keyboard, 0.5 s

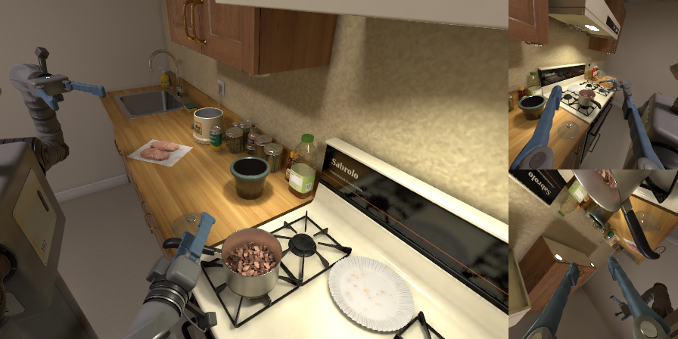R -115 439 420, 11 9 99, -62 79 -1, 60. L -493 258 750, 87 7 -49, -49 -2 -87, 124. Camera 704, 1 55 84, 100 -2 0

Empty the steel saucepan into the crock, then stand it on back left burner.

R> a13 f93 w4 k1 e3 l13
